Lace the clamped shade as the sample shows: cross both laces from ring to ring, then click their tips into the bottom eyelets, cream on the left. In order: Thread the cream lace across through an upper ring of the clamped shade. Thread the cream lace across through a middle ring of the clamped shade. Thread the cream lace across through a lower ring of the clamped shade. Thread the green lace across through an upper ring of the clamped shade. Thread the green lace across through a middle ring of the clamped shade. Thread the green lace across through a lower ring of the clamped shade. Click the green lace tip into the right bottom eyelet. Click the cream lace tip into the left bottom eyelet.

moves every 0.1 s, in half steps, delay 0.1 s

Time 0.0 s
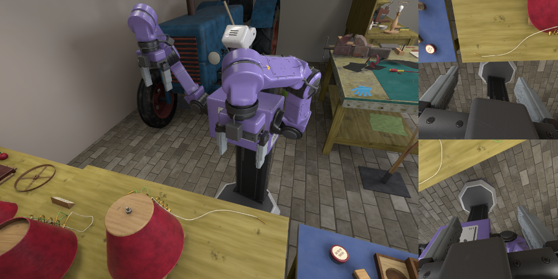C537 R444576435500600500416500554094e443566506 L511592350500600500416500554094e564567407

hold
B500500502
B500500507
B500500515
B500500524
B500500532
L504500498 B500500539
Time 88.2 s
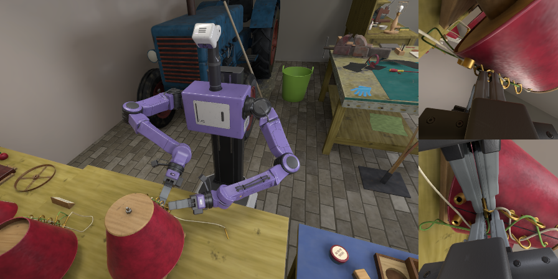C537 R438664367464544418527421445012e396618465 L447667368403491478522426436005e573673422

R502498504 L560520492510502492500
L580522489520506485500
L598524489527510479500
L610526488535512475500
L620528488539514471500e578406503
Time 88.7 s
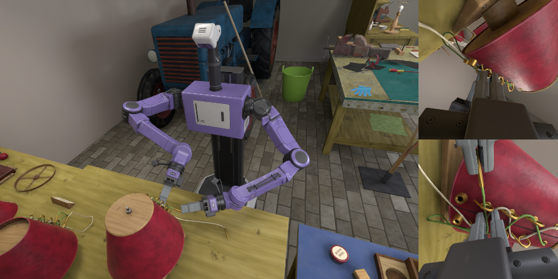C537 R439664368464544418527421445012e396617465 L460671366402500480515431429005e585666422

L624528488543514469500e568414510
L626528488543514469500
L626528488543514469500
L628526488543514469500
L628526490545516466500
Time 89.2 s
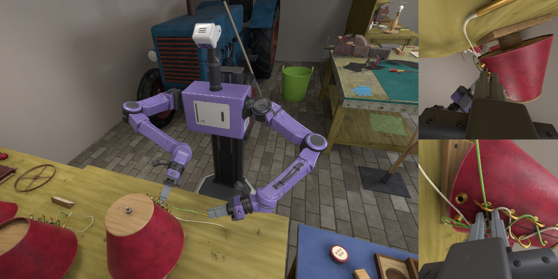C537 R439664368464544418527421445012e396617465 L484676364403523491497452412005e599649425

L628524490543516467500
L626524490543514469500
R502496506 L618522492537512471500e500490498
R506492514 L606518494531512477500
R517484527500502496500 L582504503519512483500
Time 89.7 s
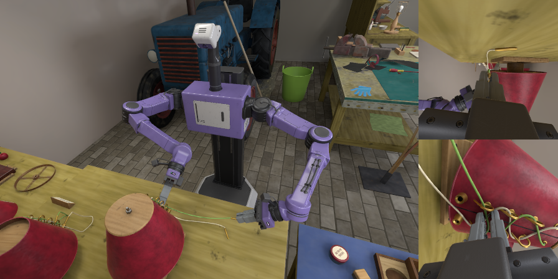C537 R439664368464544418527421445012e396617465 L514682362412545514479488403005e603642426

R529476539504506492500e502488502 L553488516506512494500
R548466548507510484508e510484498 L521464533494514500500
R566458556513516474500e524476491 L498442552486518506500
R580452559515522465500e538466485 L482426565482522509500
R590450563519526461500e548456484 L474418573480522511500
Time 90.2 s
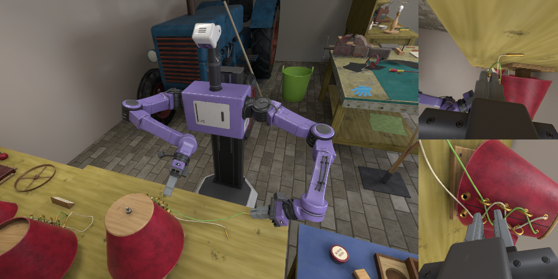C537 R444659375464548420520420443020e397614465 L525680365416549523470495405005e605639428

R596448565521528457500e556452484 L468418573480524511500
R600448565521528455500e560448488 L462420569480522511500
R600446565521528455500e560446492 L454422564482522511500
R600446565521528455500e560446498 L446428558484520511500
R600446563521528455500e558450500 L442430554484520511500
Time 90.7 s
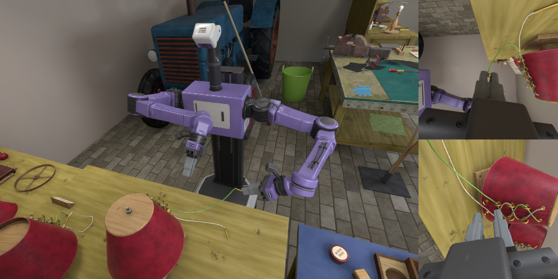C537 R466647390469571437480430431020e409604462 L517661381417547530455477414005e610635434

R600448561521528457500e556454504 L438434552484520511500
R592456553519524461500e552462502 L438434548484518511500
R579468539515520467500e544476501 L438438548484518509500
R561486520511514474500 L445442544486516508500
R542506499507510484500 L453452536488514506500
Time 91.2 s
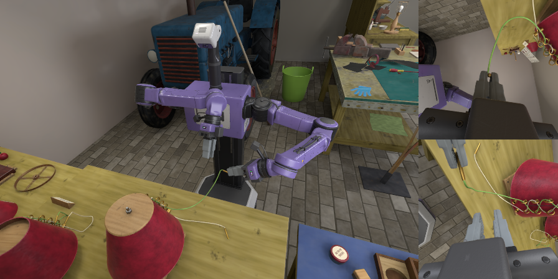C537 R487637403482586453448451430020e421594463 L504646392419545537446464424005e608634430

R524520485 L469466525492508504500
R511526480 L482482513
R505524484
R500518488
R498514494
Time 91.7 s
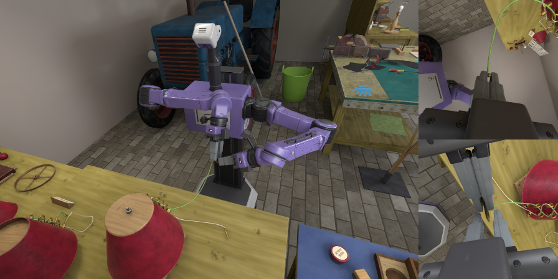C537 R493640401486589457442457431020e425596461 L498639397420545539442458430005e605633428

hold
R500502500500500498480
hold
hold
L500500500500502500500
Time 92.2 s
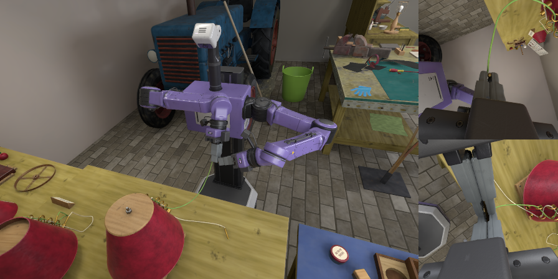C537 R493642400486589457442458431005e425597460 L498639397420545539442458430005e605633428

hold
hold
hold
hold
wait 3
L500500502500500500521
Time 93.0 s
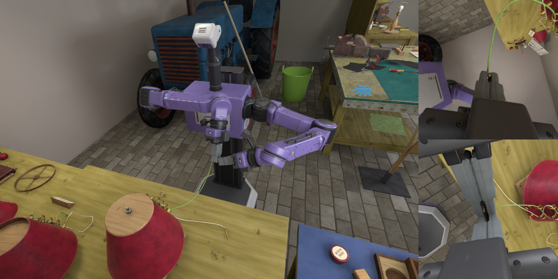C537 R493642400486589457442458431005e425597460 L498639397420545539442458430005e605633427

hold
L500500502
hold
R492500508502502498500 L504500496
R475500523504506492500e466502507 L508500490498500500500
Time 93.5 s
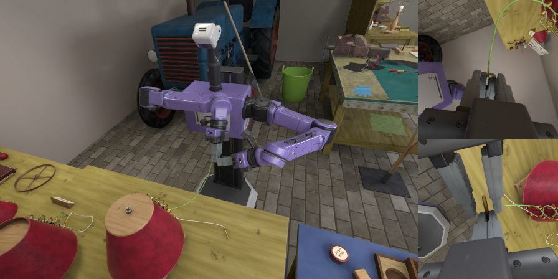C537 R493641400487589457442458431005e425597460 L498640397420545539442458430026e605633428

R453500542508510486500e435500518 L509502482494502500500
R432498560513516478500e407502531 L503506478488504500500
R416498575517520473500e391502546 L491510474482506501500
R409498583519524469500e380508560 L475516475474508499500
R405500585521524467500e378516570 L463518473468510499500
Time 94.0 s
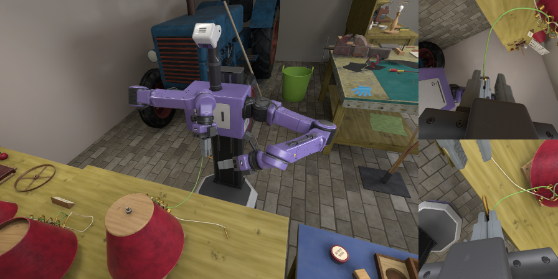C537 R481641411496593464430471434005e410597465 L498641393421548538441452435026e604633426

R401500577521526467500e379526580 L453520476466510499500
R394504568523526465500e385540586 L451520476464510501500
R390508552523526465500e393550592 L451520476464510501500
R385514538523526463500e403560595 L451520476464512501500
R381516526523528463500e415564599 L451520476464512499500
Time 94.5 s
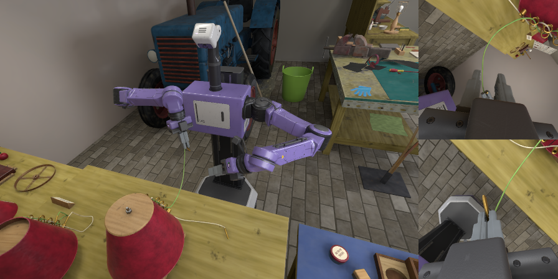C537 R459642425515596477415501447005e385604482 L489645388423557531436438455026e597635420

R379518520523528463500e429564598 L451520476464510501500
R378520514521528463500e443560596 L451518476464510501500
R380524508521526463500e459554583 L453518476464510501500
R384530498521526463500 L453518476464510499500
R387538486521526463500 L451520476464510499500
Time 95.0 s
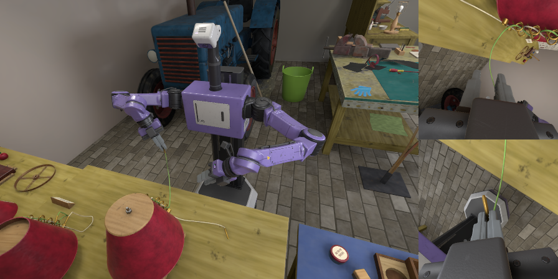C537 R435646429536592486411529465005e369617503 L479649383425563522433429476026e588636414

R391544474521528465500 L451520474464510501500
R393548468521526465500 L451520474464510501500e461514483
R395550464521526465500 L453520474464510501500
R407550461519526465500 L453518476464510501500
R427546456519526467500 L453516476464510501500
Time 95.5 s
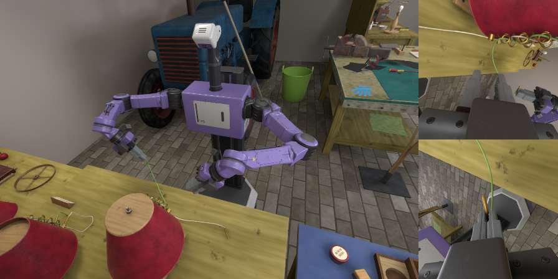C537 R411655424558581491418557490005e367625510 L468654377427567510433426501026e580638410

R464542451517524469500 L455516479468510501500
R512534444517524471500 L463512481474508501500
R556530436515522471500e512526450 L475510485482506501500
R588524431515522471500e516526445
R604522428515520471500e522530441 L498500498494500500500
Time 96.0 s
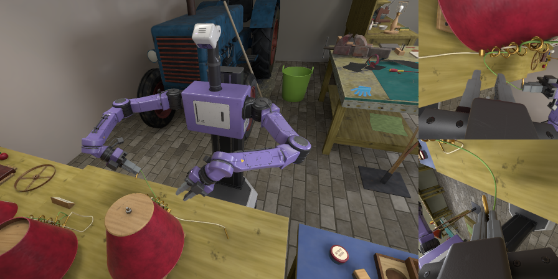C537 R405664413574567490434574512005e368629503 L459657373427568501434429522026e573639408

R612520426515522473500e524526439 L500498500e498504500
R612520426513520474500e528530441
R606522426513520476500
R592520431511518478500
R572518436509514482500
